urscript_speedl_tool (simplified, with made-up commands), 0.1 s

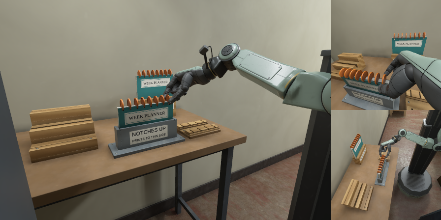R 14 141 676, -62 75 -24, -44 -8 89, 18, tips 21 30 148, 20 81 150, 8 54 76, -13 52 68. Base. Camera 1112, 0 27 96, 100 1 0

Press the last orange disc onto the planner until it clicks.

speedl(in_tool([-0.014, -0.006, 0.007, 0.00, 0.00, 0.00]), a=5)
rq_move(249)
set_thumb([-0.006, 0.003, -0.010])
set_index([0.002, -0.011, -0.010])
set_middle([0.000, 0.000, 0.000])
set_ring([0.000, 0.000, 0.000])
set_base([0.000, 0.000, 0.00])
